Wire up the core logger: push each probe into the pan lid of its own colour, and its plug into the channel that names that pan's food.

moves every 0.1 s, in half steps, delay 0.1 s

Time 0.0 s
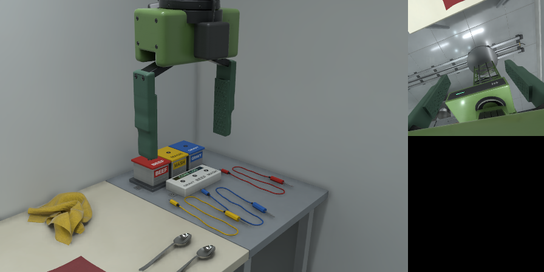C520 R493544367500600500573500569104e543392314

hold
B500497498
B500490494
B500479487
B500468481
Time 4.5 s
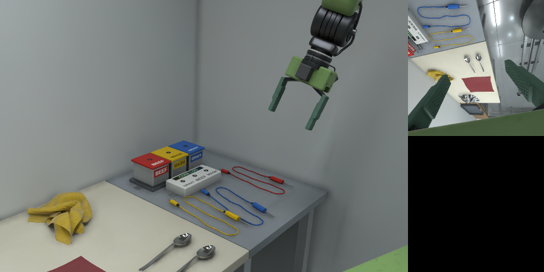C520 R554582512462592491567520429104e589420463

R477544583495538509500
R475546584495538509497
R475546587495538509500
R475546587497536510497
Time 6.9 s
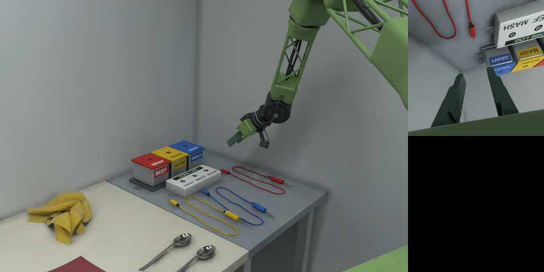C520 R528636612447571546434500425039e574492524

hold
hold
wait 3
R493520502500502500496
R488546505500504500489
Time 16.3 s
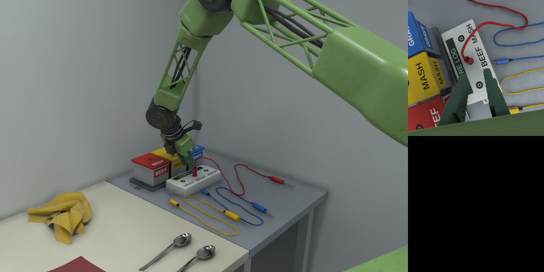C520 R492646579532590530563504423028e515499501

R495486488485516532500
R495484488485516532500
R498484487487518531500
R499486489488518532500
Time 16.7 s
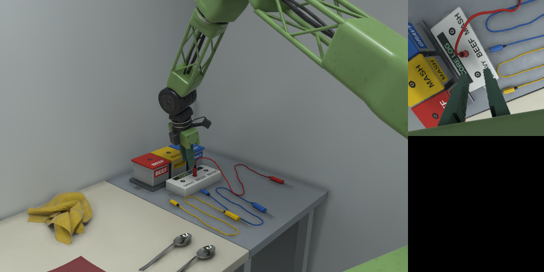C520 R491643576513598517552508415028e523492503

R500486487488520532500
R503486490490522531500
R503490490491522529500
R506488490491524529500
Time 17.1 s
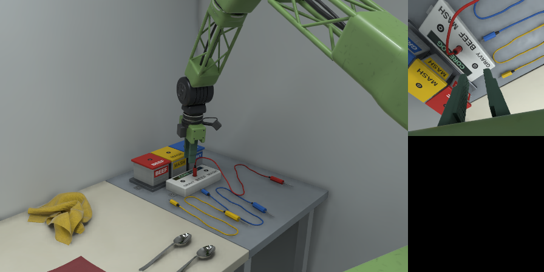C520 R491640573490599508534511407028e534486505

R509488489492526528500
R512492492491526526500
R515496492489526525500
R516496493491528526500
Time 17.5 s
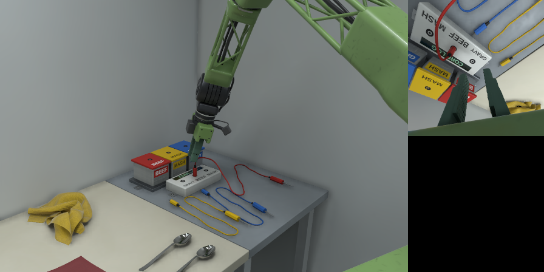C520 R494638571472596506514510401028e542482508

R516498493492528525500
R516502493492528522500
R515504495493530523503
R515506495493530523500
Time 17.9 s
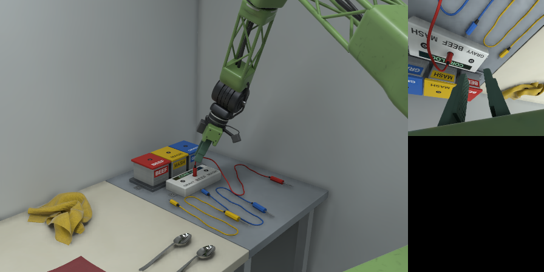C520 R497637570459591507495505400028e547482510

R515506497493530523500
R516510500496530523500
R516512500497530521503
R514512499500532518500
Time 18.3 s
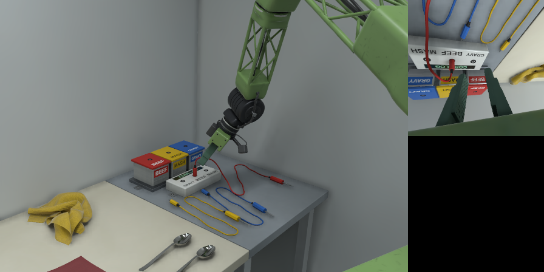C520 R501639569445582515470497405033e554483513

R514514502503532515500
R516516503505532515500
R517518504508532512504
R519518503510532506500
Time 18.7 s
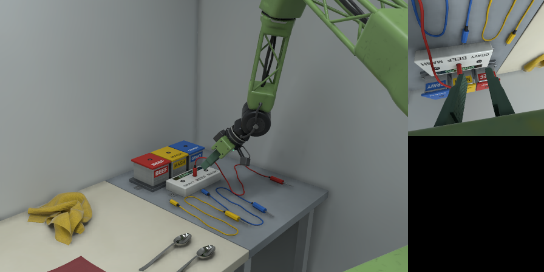C520 R504643570441575531449495414036e554486515

R517516504510530503500
R515514505508524499500
R511510502507516498500
R506504500503508500500
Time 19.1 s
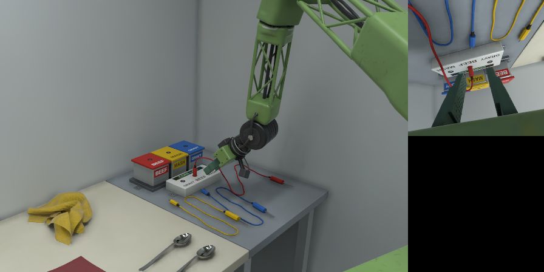C520 R507646570446571545434499425038e551488515

hold
hold
hold
R489522498500492500500
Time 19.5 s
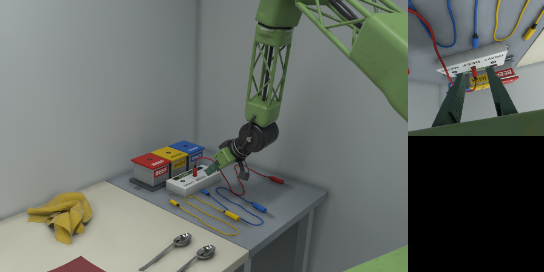C520 R508646570448571548432500427038e551489515

R479548500500484500500
R473570501500480500500
R473574501500480500500
R481564497500486500500
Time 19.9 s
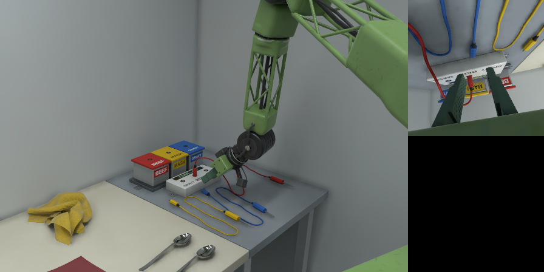C520 R504655570444571543439500421038e549497519

R490550499500494500485
R497526500
R500510500
hold
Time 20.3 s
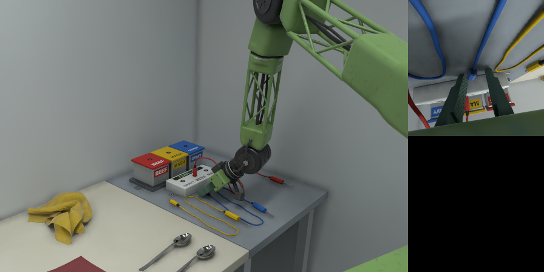C520 R502666570441571539444500417023e548508522

R501502498500500500477
R500502500
hold
hold
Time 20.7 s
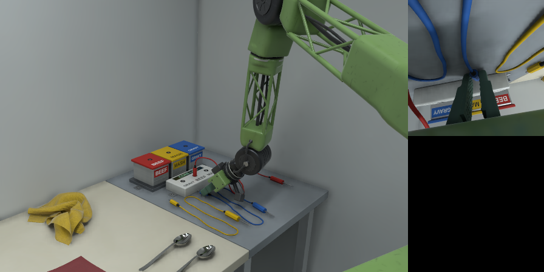C520 R502666570441571539444500417013e548508523

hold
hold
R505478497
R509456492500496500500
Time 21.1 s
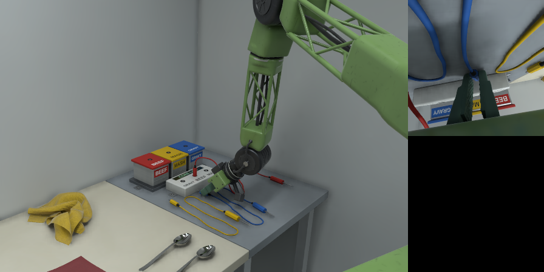C520 R502666570441571539444500417012e548508523

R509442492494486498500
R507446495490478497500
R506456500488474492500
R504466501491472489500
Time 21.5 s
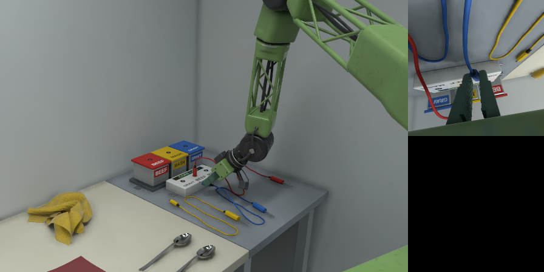C520 R503656569439573532452498412014e552498520

R502474504493470486500
R499478504494470482500
R498480506498472480500
R495484506500472479500
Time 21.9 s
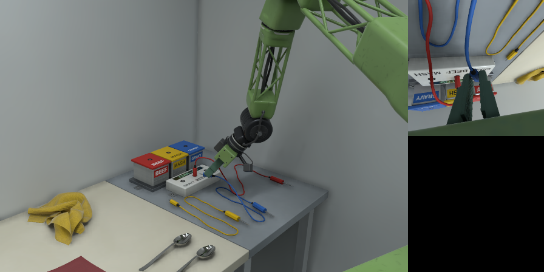C520 R504649570443581513473497404012e555491518

R495486506502472476500
R492488509505472475500
R491490508507472477500
R489496509508472475500
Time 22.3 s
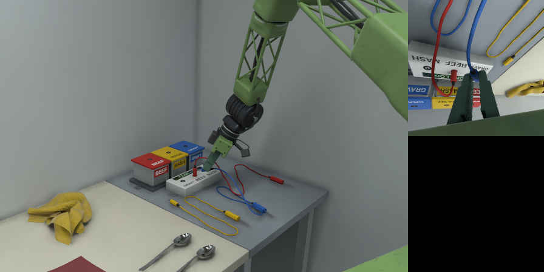C520 R503646571454589505491502400012e552489515

R485496508508472475500
R484498510509474474500
R484500510509474474500
R484500510508474472500
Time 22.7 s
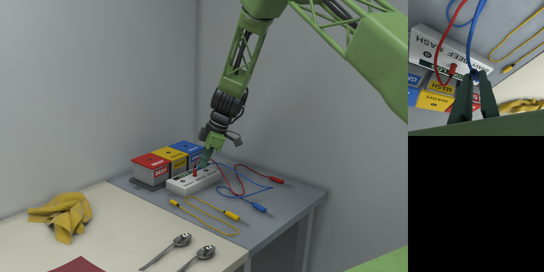C520 R500645573470595503512507401012e545488512

R484502510508474472500
R482502508509474471500
R482502508510476469500
R484502507512478471500
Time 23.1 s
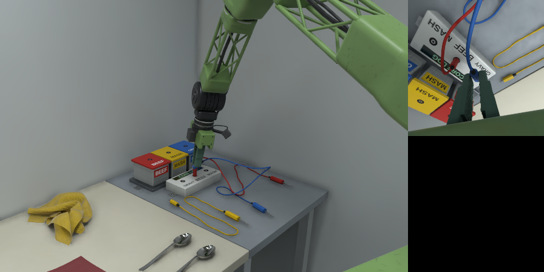C520 R496646575489599505533509406012e535491509

R486504507512478471500
R486504507512480468500
R486504504513480466500
R486504504515482468500
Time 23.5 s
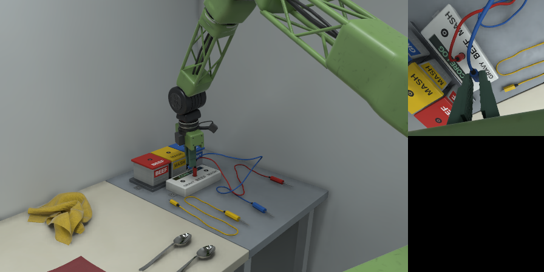C520 R492646577512598515551507414012e522495504

R489504504516482469500
R490506502518484470500
R490508499519484469500
R492508501519484469500
